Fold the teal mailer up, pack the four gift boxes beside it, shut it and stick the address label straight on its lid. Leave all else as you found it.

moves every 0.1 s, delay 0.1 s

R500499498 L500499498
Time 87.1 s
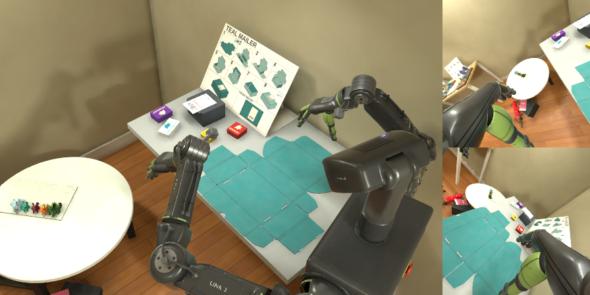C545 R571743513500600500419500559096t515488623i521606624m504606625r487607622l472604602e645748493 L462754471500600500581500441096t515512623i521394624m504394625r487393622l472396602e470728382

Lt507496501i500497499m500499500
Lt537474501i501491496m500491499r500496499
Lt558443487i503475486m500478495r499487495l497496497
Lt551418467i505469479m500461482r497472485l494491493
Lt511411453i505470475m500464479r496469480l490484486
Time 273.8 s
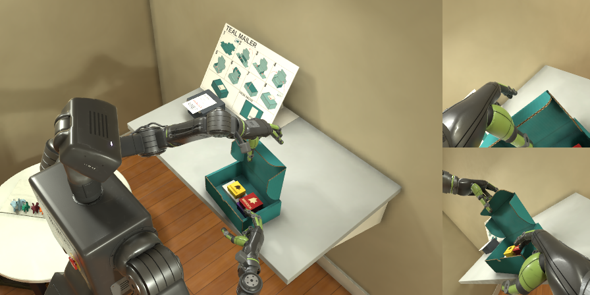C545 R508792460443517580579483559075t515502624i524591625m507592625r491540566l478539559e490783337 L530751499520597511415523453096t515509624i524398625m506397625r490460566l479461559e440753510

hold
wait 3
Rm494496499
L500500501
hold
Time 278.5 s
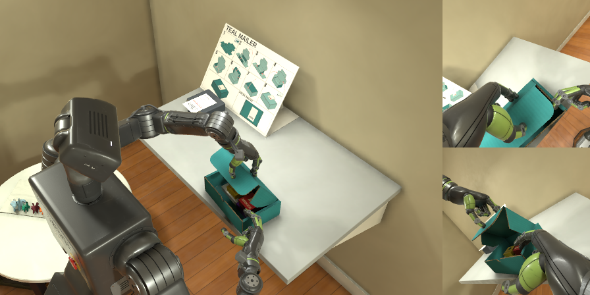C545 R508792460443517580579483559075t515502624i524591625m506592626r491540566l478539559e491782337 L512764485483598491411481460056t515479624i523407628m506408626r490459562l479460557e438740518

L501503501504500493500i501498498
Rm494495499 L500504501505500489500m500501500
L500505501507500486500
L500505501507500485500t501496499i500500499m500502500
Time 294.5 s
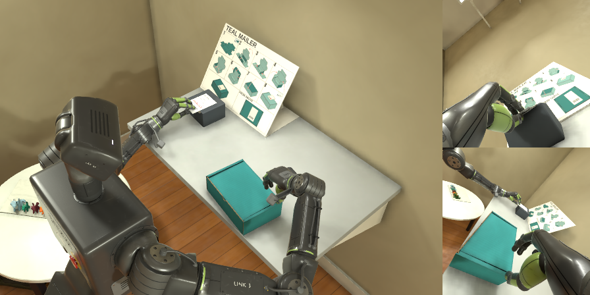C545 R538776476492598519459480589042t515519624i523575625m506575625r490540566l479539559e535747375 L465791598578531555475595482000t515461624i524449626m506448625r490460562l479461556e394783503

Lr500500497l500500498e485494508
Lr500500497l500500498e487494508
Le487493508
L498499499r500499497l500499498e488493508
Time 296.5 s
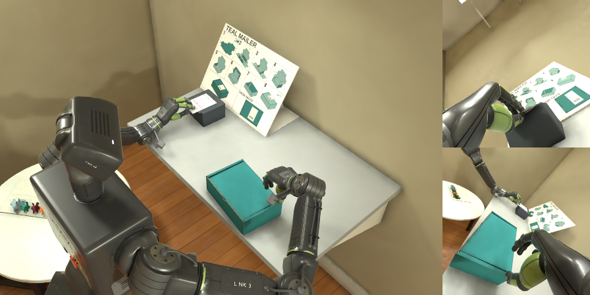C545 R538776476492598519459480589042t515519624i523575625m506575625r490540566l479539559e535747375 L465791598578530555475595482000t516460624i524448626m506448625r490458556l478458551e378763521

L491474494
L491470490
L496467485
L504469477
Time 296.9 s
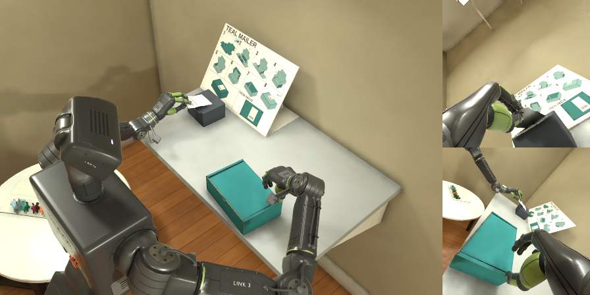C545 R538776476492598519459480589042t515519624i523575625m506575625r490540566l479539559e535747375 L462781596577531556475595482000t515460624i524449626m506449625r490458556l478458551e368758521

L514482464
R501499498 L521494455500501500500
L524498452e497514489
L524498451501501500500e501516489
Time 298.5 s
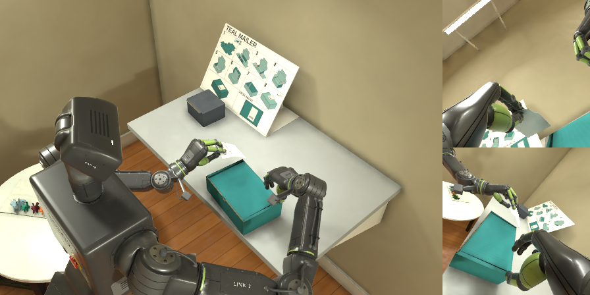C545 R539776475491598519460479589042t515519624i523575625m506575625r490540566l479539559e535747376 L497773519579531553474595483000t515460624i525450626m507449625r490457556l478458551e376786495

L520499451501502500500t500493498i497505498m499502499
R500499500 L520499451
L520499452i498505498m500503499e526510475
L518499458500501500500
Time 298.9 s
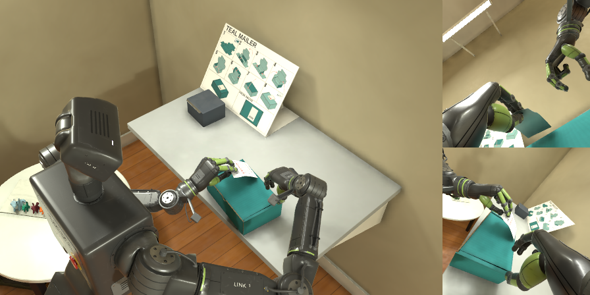C545 R539776475491598519460479589042t515519624i523575625m506575625r490540566l479539559e535747376 L506773497580531552474595484000t515460624i523450625m506448625r490457556l478458551e386793483

L509499477t501492497
L501499493m500504498
Lt501491497
hold
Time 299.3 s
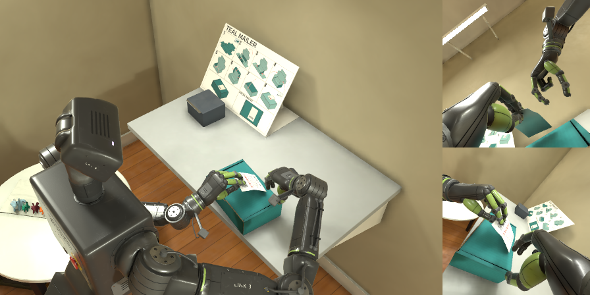C545 R539776475491598519460479589042t515519624i523575625m506575625r490540566l479539559e535747376 L511773485580531551473595484000t515460624i524450625m506448626r490457556l478458551e392795476

Lt501490497
Li498506498
hold
L498499501
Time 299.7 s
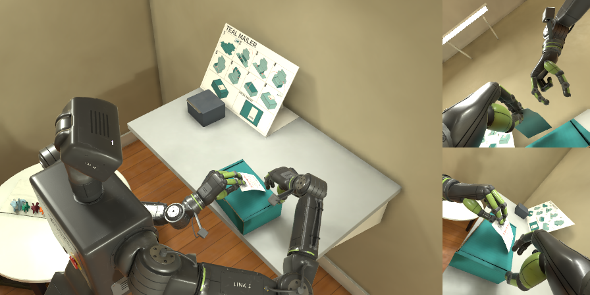C545 R539776475491598519460479589042t515519624i523575625m506575625r490540566l479539559e535747376 L511773486580531551473595484000t515460624i524450626m507448625r490457556l478458551e392795477

Lt501490496m499504498
Lt501489496
hold
L499500500m500505498
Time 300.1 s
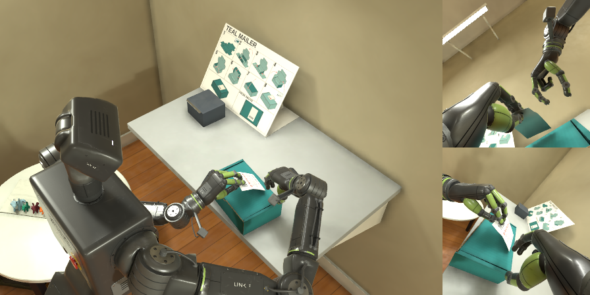C545 R539776475491598519460479589042t515519624i523575625m506575625r490540566l479539559e535747376 L511773486580531551473595484000t515460624i523450626m506448625r490457556l478458551e392795477

R492501509498500499500 L500505500
R483504523494498497500 L501511500500499500500
R478506531492497495500 L499514500
R477505533492497495500e496490540 L495515498
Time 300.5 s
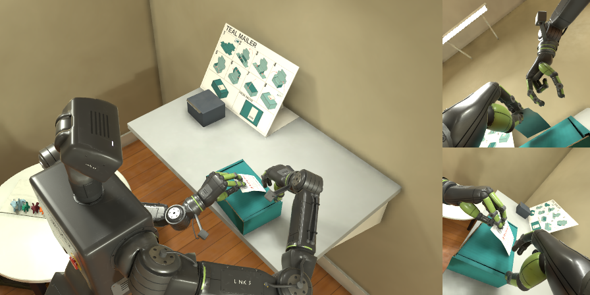C545 R536777480492599515458484589042t515519624i523575625m506575625r490540566l479539559e535746381 L511776486580531552473595484000t515460624i523450626m507449626r490457556l478458551e392795476

R477505531492497496500 L492515496
R477506530492497495500 L492514495
R483513521495498496500 L495509497
R493520508 L498503499
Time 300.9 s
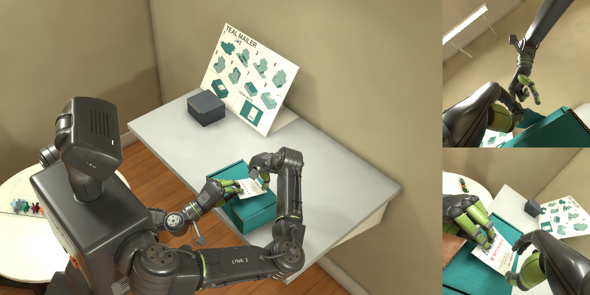C545 R527780493499600502454498589042t515519624i523575625m506575625r490540566l479539559e532743400 L509783485580531552474595484000t515460624i523450626m507449626r490457556l478458551e390795476

R499520500
R500515499 L500499498
R500507499
R499502499
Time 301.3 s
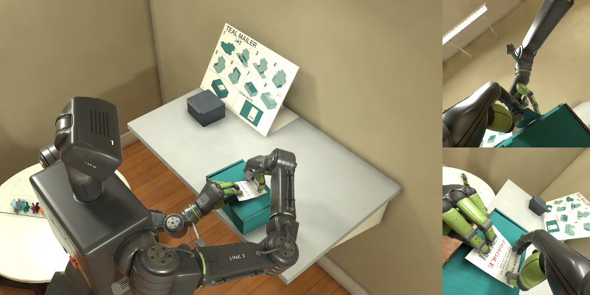C545 R526788496500600500453500588042t515519624i523575625m506575625r490540566l479539559e530746402 L509784484580531552473595484000t515460624i523450626m507449626r490457556l478458551e389795476

hold
hold
hold
hold
hold
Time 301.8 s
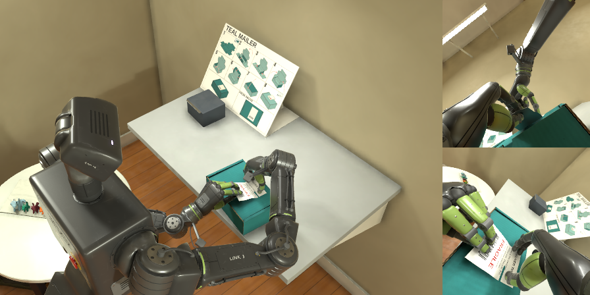C545 R526789496501600501453500588042t515518624i523575625m506575625r490540566l479539559e530746402 L509784484580531552473595484000t515460624i523450626m507449626r490457556l478458551e389795476

L499498499
hold
Rt499500500 L499499499
hold
hold
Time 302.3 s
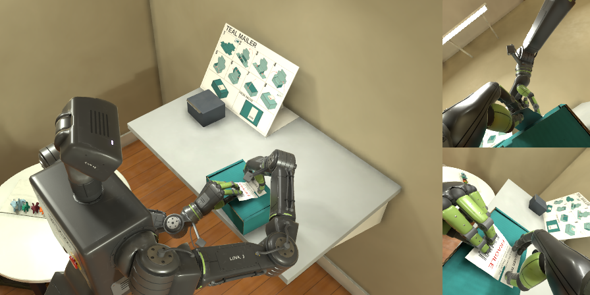C545 R526789496501600501453500588042t515518624i523575625m506575625r490540566l479539559e530746402 L509784484580531552473595484000t515460624i523450626m507449626r490457556l478458551e389795476

R499503499
R499505499
R500506499t499501500
Rm500502501
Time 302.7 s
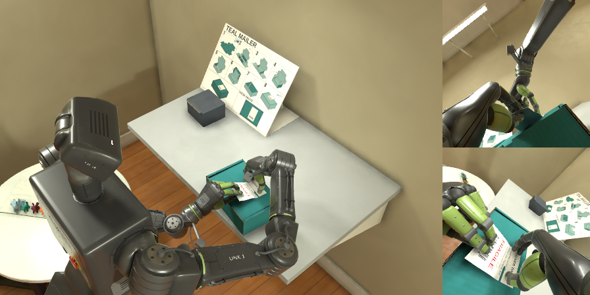C545 R526789496501600501453500588042t515518624i523575625m506574625r490540566l479539559e530746402 L509784484580531552473595484000t515460624i523450626m507449626r490457556l478458551e389795476

hold
hold
Rt499502500 Lt501493497i499504498m499503498
Lt500498500i500501500m500501500
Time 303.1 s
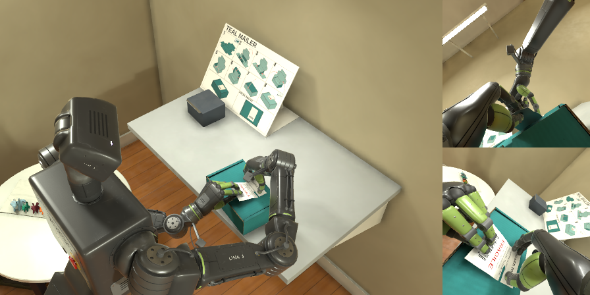C545 R526789496501600500453500588042t515518624i523575625m506574625r490540566l479539559e530746402 L509784484580531552474595484000t515460624i523450626m507449626r490457556l478458551e389795476

Lt500501500i500498500m500498500
Lt500503500i500496500m500496500
Rm500503502 Lt500507500i501492500m500491500r500500501l500500501
Lt501513500i500486501m500488500r500502503
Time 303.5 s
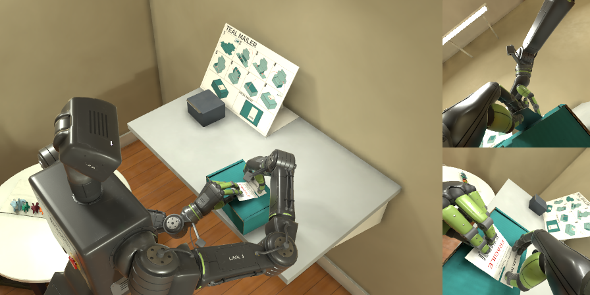C545 R526789496501600500453500588042t515518624i523575625m506575625r490540566l479539559e530746402 L508784484580531552474595484000t514463624i523449625m506447625r490457556l478458551e389795476

Rt499503500 Lt501513499i500488500r500503504l501502505
Lt502511499i500493500r500502506l500501503
Lt502507499r500501504
Rm500504501 Ll501502503
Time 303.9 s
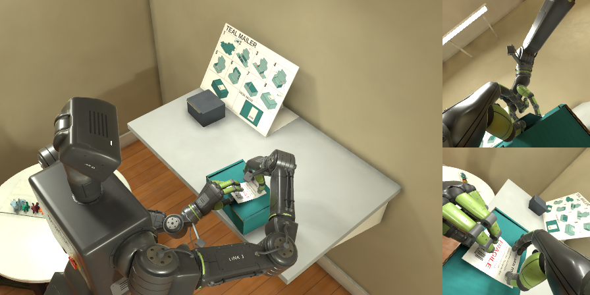C545 R526789496501600501453500588042t515518625i523575625m506574625r490540566l479539559e530746402 L508784484580531552474595484025t514476624i524436626m506436625r490460561l478460555e389795476

Lr500500502l501501504
Lt502502501r500500502l501501503
Lr500500502l500500502
Lt502501502r500500502
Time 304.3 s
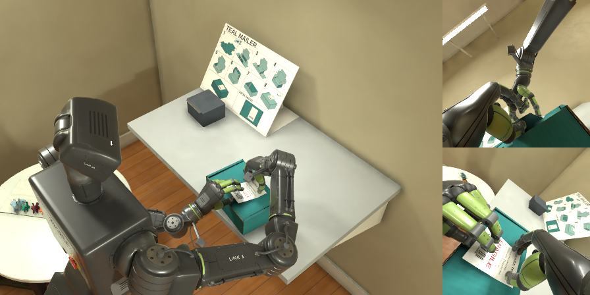C545 R526789496501600501453500588042t515518624i523575625m506575625r490540566l479539559e530746402 L509783484580531552474595484026t515476623i524435626m506435626r490460564l479461558e390795476

Lt502501501
hold
L498500498t502500501
L491500494
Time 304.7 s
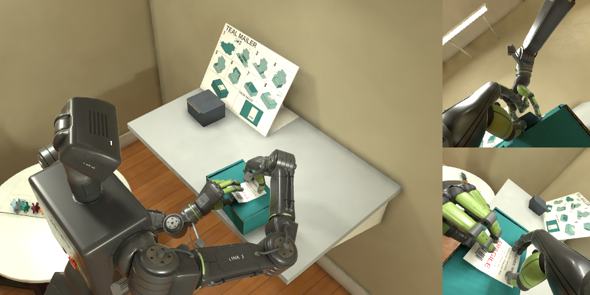C545 R526789496501600501453500588042t515518624i523575625m506575625r490540566l479539559e530746402 L508784484580531552473595484026t515476624i524435626m506435626r490460566l478461559e389795476

Rm500504501 L483500489t502500500
L475502483500500500500t501499499
L472506482500500501500t500500499
Rt497501500 L479515488497500504500t499498500e481499496
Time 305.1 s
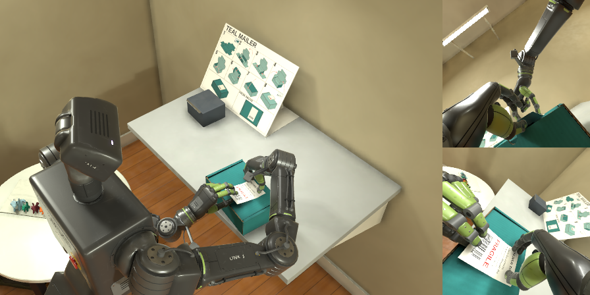C545 R526789496501600501453500588041t516520624i523575625m506577625r490540566l479539559e530746402 L502784480580531552473595484025t517475625i524435626m506435626r490460566l478461559e383795474

Rm500501501 L485524491495500507500e485499496
R500506499t497500500m500500501 L489528495494500509500t499497500
Rt497499500 L492527497494501509500t499498500
L496516498496501505500
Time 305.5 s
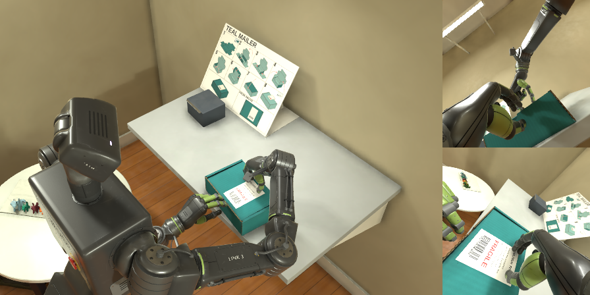C545 R526789496501600501453500588041t516520624i523575625m506577626r490540566l479539559e530746402 L494794475576541549465591478023t516473625i524435626m506435626r490460566l478461559e376794472

Rt496499500m500500501
hold
hold
Rt496499499m500499500
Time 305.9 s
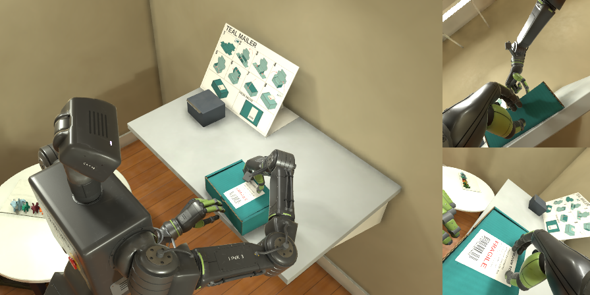C545 R526789496501600501453499588042t516519624i523575625m506576626r490540566l479539559e530746402 L493799475575546547460589476021t515472625i524435626m506435626r490460566l478461559e375794471

hold
L501500501
hold
hold
Rt497500501 L501500500
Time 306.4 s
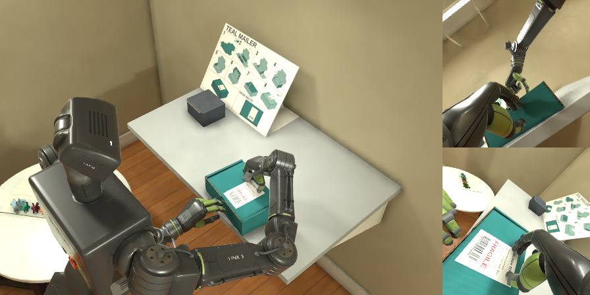C545 R525789496501600501453499588042t514518623i523575625m506575625r490540566l479539559e530746402 L494799475575546547461589475021t515472625i524435626m506435626r490460566l478461559e375794471

R498506495 L505500503500499500500
R494506493 L509499505499498501500
R488506489 L507499503
R483506486499500501500t502498501m501500500 L503499501500500500500
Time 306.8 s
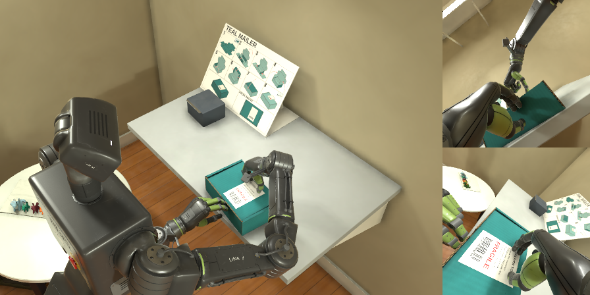C545 R524789495501600501453500588040t509520624i523575625m506575625r490540566l479539559e530747401 L496799476574548548460588474020t515471625i524437625m506436625r490460566l478461559e377795470

R480506485t505497501e504503486
R480506485t507497501e504503486
R480505485t508498501 Li500497500
R479505485t509498501m500501500
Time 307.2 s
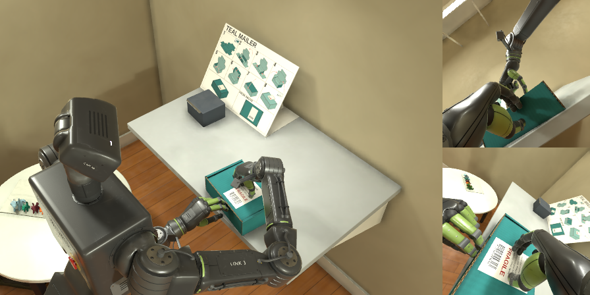C545 R516789490501600501453500588042t509518624i523575625m507575625r490540566l479539559e532747396 L496799476574547548460588474020t515471625i523437625m506436625r490460566l478461559e377795470

R479505485t509499501 Li500496501
R481505486 Lm500498501
R488504490t507500500
R495504495 Li501496501
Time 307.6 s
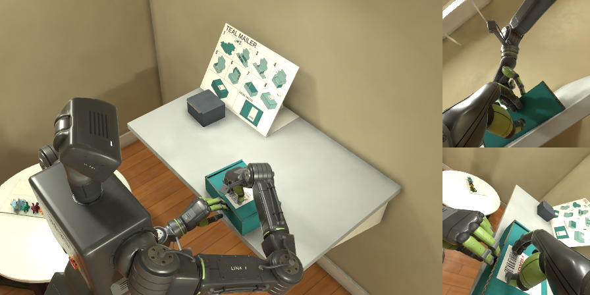C545 R508790484501600500453500588043t515517625i523575625m507575625r490540566l479539559e532749391 L496799476574547548460588474020t515472625i523437625m506436625r490460566l478461559e377795470

R498504498t505501500 Li501496501
Rt503501500m499500500 Lm500498500
R500502500t500506500i500494500m499494500 Li501495501
R506496504t498512500i500488500m500488500
R515490510i500488500
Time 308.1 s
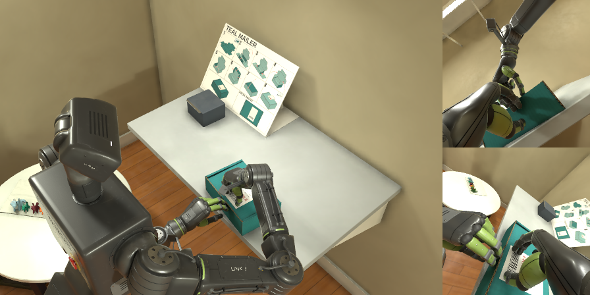C545 R508790484500600500453500588042t518517625i523574625m506574625r490540566l479539559e532749391 L496799476574547548460588474021t515472625i523436625m506435625r490460566l478461559e377795470

R525490518t498507500i500494500m500495500 Li501497501m500501500
R531494522t499504500i500497500m500497500 Li501498501
R529500521t500504498i500497499m500498499 Li501499500
R523503517t501514496i499492498m500493498r500500497l500500498 Li500501500
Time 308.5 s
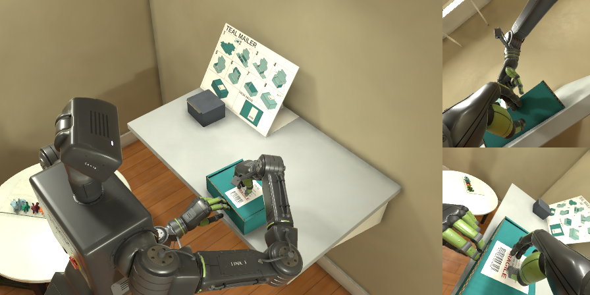C545 R518787491500600500453500588020t516529625i524563626m506564625r490540566l479539559e532747397 L497799477574547548460588474023t515472625i524432626m506435625r490460566l478461559e378795470

R513507510t500504499i500498499m500499499r500500499l501500500
R503509502t500508498i500497499m500497499r500500498l500500499 Li499502500
R492507494t499494502i501504501m500503501r500500502l500500501 Li499502499
R483505488t499493502i501505502m500503502l500500501
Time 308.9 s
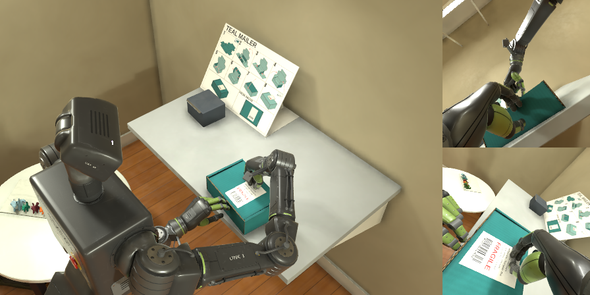C545 R525789496500600500453500588007t516537622i523558624m506560624r490540565l479539559e530746402 L497799477574547548460588474022t515472625i524433626m506435625r490460566l478461559e378795470

R478505485t500491503
R477506484t501491503i500505502m500503502e504504484
R477507483
R476508483t503494502
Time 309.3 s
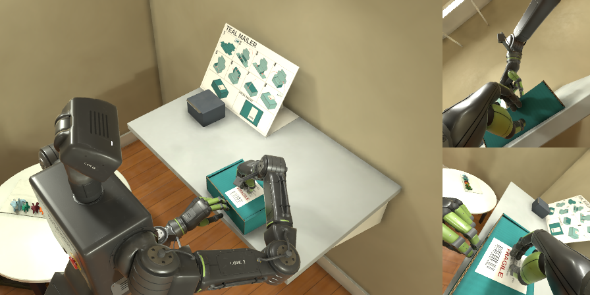C545 R518789492501600501453499588014t512533624i524562626m506562625r490540566l479539560e531748397 L497799477574547548460588474021t515472625i524435625m506435625r490460566l478461559e378795471

R476508483t504494502i500501500
R477508483t507495502
R485508488t508495501i501499499
Rt510495501i500498499
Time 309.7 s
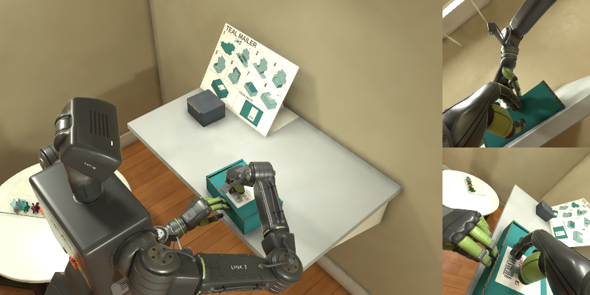C545 R509790486501600501453499588017t509532624i523564626m506563626r490540566l479539560e532749392 L497799477574547548460588474021t515472625i524435625m506435625r490460566l478461559e378795471

Rt510495501m500499500
hold
Rt510495501
Rt510496501
L498499499
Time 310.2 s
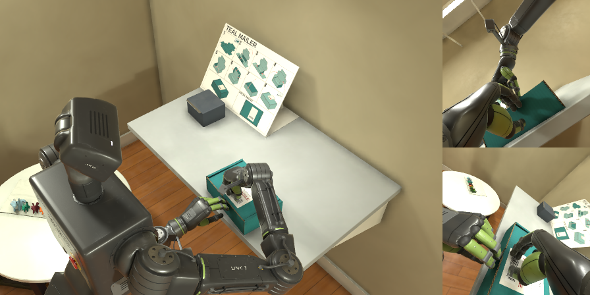C545 R508790485501600501453499588017t513531624i524562625m506563626r490540566l479539560e532749392 L497799477574547548460588474021t515472625i524435625m506435625r490460566l478461559e378795471

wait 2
Rt504497501
Rt503497501
Rt502498501
R498501495t502483500i500512500m500514500 L493496499t500512500i500488500m500488500
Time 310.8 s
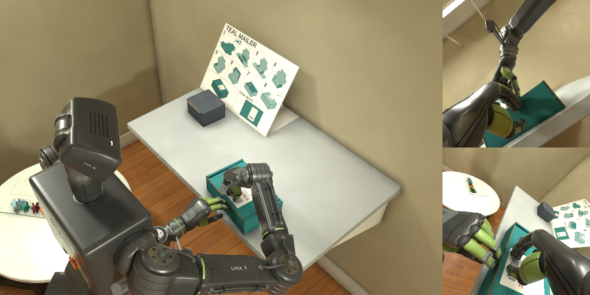C545 R507790485500600501453499588017t518531625i524562625m506562625r490540566l479539560e532750392 L496799477574547548460588474021t515472625i524435625m506435625r490460566l478461559e377795470

R498490494t502468499i500523500m500524499 L481490498t500523499i500478500m500480500
R501479489t501464497i500524500m500527499 L473484506t500521500i500479500m500480500
R505471478t497484499 L472478521m500487500e473487519
R509470469t496501500m500505500 L473475532e473483527
